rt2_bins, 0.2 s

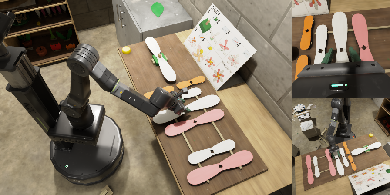R 664 25 877, 59 33 -73, 49 -87 0, 52. Base. Camera 541 -619 1873, -7 56 -83, 99 14 1

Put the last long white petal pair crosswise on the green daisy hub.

0 133 131 118 128 128 128 135 128 128 128
